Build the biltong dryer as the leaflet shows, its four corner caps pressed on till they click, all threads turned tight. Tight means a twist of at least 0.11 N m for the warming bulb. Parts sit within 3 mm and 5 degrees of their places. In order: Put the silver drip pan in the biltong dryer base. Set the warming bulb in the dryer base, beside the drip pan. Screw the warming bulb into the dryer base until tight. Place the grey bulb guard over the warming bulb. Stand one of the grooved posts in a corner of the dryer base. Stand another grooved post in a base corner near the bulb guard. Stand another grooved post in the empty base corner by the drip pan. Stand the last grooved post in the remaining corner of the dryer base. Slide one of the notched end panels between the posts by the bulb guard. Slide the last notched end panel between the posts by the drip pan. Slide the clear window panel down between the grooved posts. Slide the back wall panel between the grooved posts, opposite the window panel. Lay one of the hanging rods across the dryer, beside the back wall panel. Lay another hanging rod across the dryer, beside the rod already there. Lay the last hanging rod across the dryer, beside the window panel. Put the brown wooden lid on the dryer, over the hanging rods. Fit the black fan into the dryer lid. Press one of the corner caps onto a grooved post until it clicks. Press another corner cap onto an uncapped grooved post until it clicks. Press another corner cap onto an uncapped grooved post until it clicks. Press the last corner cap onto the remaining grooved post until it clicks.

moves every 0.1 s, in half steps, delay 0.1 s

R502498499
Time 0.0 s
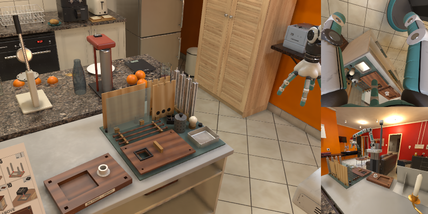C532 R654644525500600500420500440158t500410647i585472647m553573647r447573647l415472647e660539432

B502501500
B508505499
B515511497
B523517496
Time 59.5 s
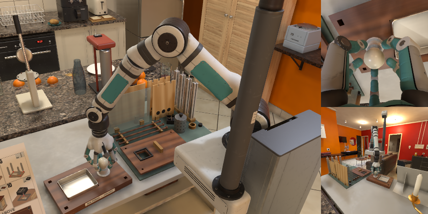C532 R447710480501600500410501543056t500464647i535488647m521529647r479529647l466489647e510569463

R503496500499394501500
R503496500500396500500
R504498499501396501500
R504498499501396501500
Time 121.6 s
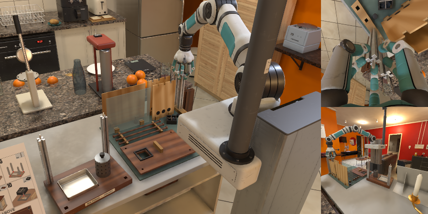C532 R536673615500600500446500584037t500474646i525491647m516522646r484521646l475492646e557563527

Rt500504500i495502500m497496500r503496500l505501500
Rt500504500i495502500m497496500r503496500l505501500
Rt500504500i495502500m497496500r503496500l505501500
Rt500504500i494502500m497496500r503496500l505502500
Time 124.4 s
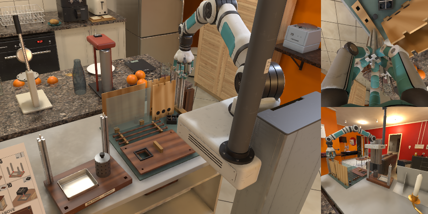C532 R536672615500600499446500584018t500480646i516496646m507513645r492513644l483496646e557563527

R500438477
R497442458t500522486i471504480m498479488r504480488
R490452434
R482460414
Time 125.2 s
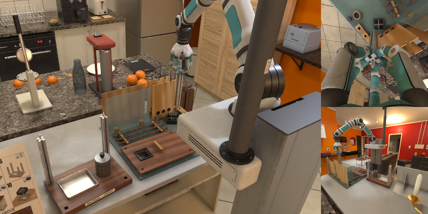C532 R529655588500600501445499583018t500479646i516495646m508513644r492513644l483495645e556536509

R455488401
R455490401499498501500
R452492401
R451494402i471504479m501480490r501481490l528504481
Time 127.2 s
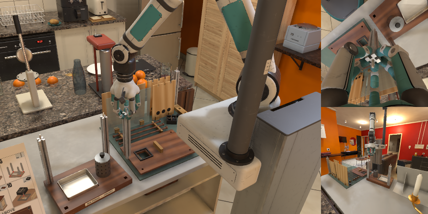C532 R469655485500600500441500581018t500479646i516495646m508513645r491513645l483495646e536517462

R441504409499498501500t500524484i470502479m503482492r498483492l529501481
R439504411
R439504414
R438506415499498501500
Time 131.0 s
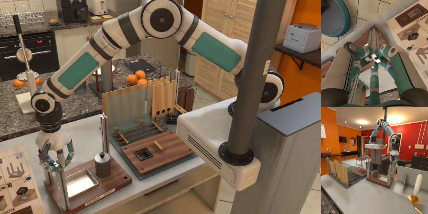C532 R420672434500600497438502579018t500479646i516495646m508512645r491512645l483494646e501547441

R503504500
R504498499
hold
R504498499
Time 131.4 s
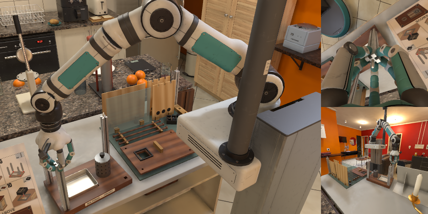C532 R420672434500600497438502579018t500479646i516495646m508512645r491512645l483494646e501547441

Rt500526483m503484493r498485493
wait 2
Rt500514493i484502491m499493497r501494497l515501492
Rt500499500i499500500m500500501r500500501l501500500
Ri501500500m501500500r499500500l500499500
R504500499m501500500r499500500l500499500
Rt500500499i500500499m502500499r499500499l500499499
Rt500500499i500499499m502501499r498501499l500499499
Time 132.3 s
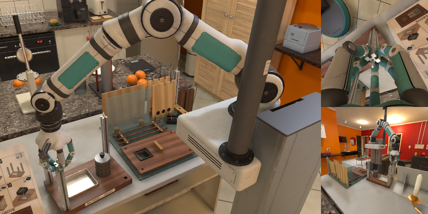C532 R420672434500600497438502579021t500477647i518495647m508514645r491514645l481494646e501547441

Rt500497500i503498500m504503500r496503500l497498500
R503498500t500496500i503498500m504503500l496498500
Ri503498500m502502501
Rt500499500i503499500m502503501r498503501
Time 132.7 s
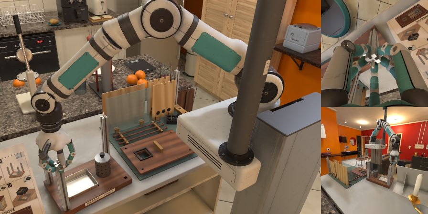C532 R420673434500600497438502579028t500474646i520494646m511516645r488516645l479492646e501547441

Rt500501500i503499500m503503501r498503501l498500500
Rt500502500m503503501r498503501
Rr499503501l499500501
Rr499502501l499500501
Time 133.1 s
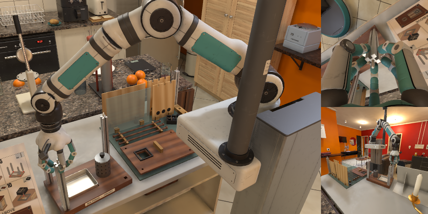C532 R420673434500600497438502579034t500474646i524492646m514520646r486519646l476492646e501547441

Ri501500500m501501500
hold
R503484500
R503458500
R506438503t500499501i501499501m501501501r499501500l499500500
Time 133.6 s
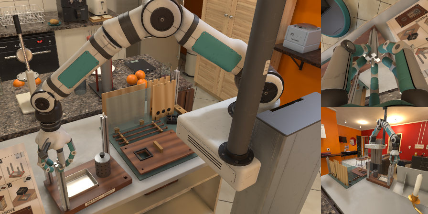C532 R420671434500600497438502579035t500474646i525492646m515521646r485521647l475492647e501547441

R510434510
R517444525501500499500t500499500i501500500m501501500
R524458544
R535470564
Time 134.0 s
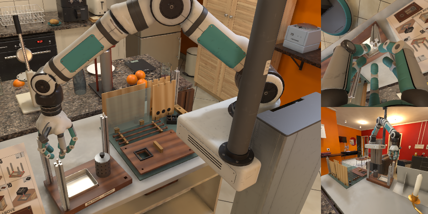C532 R422658438500600498438502579038t500473647i525492647m516522647r484522647l475492647e506539443

R548478582500502500500
R556484593
R559488596
R559490596503502500500
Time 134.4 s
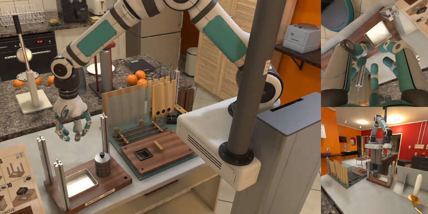C532 R432654456500600497439502579038t500473646i526492646m516522646r484522647l474492647e513532450

R558492595
R558494595
R559496596
R561496598501502499500
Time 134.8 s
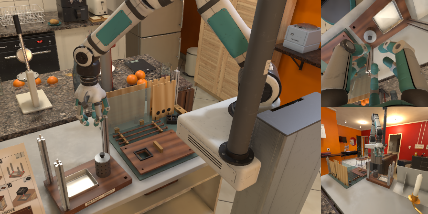C532 R444653477500600498440501580038t500473646i526492646m516522646r484522647l474492647e521526458

R559496596
R561498595
R561498595501502499500
R559498596
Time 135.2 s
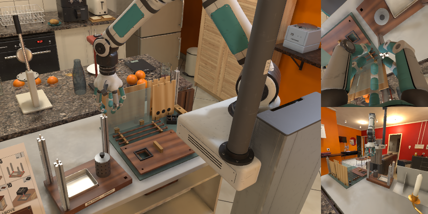C532 R456653498500600498440502580038t500473646i526492646m516522646r484522647l474492647e527524467

R559498596501502501500
R559500596
R561500595503502500500
R561500595
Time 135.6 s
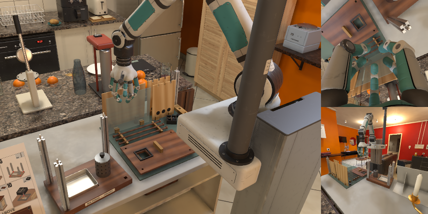C532 R468653519499600498442501581038t500473646i526492646m516522646r484522647l474492647e532523475

R559500596501502499500
R559500596
R559500596
R559500596503502500500
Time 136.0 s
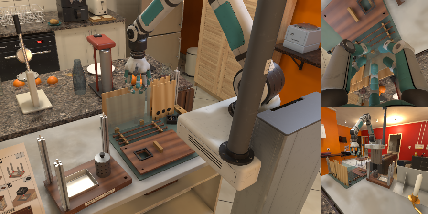C532 R481654540500600498442501582038t500473646i526492646m516522646r484522647l474492647e536525484

R559500596
R561500595
R559500596501502499500
R559500596
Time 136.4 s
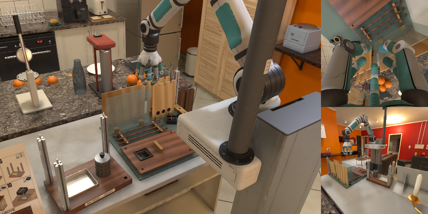C532 R493654562500600499443501582038t500473646i526492646m516522646r484522647l474492647e540529494

R558500595
R558500595501502501500
R558500598
R558498598503502500500
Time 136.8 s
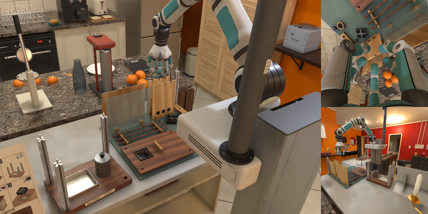C532 R505654583500600499444501583038t500473646i526492646m516522646r484522647l474492647e544536505

R558498598
R556498596
R556500596
R554498593503502500500
